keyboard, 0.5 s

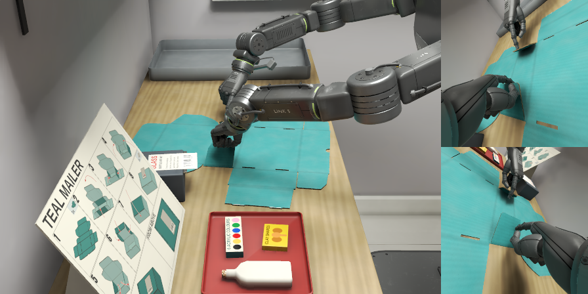R 24 684 1522, 0 100 0, -62 0 -78, 0, tips 28 66 80, 25 100 99, 4 34 54, -8 32 49, -19 31 46. L 7 691 1280, 0 100 0, 52 0 -85, 0, tips 28 -65 79, 25 -94 101, 4 -34 54, -8 -31 50, -19 -31 45. Camera 719, -1 46 89, 100 3 0

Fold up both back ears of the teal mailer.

R> r1 s4 index -1 -5 2 L> d9 r55 s51
